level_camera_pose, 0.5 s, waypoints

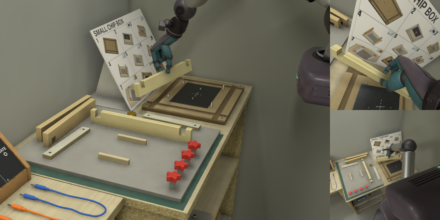R 19 514 1496, 19 98 -12, -79 22 57, 5, tips 15 33 124, 16 61 125, 7 45 63, -10 43 56, -22 41 51. Base. Camera 630, 2 41 91, 100 -4 0
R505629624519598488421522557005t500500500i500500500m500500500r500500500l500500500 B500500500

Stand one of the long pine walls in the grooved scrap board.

R508640639525596491409526533000t501512496i502490496m500499500r500499500l501500501
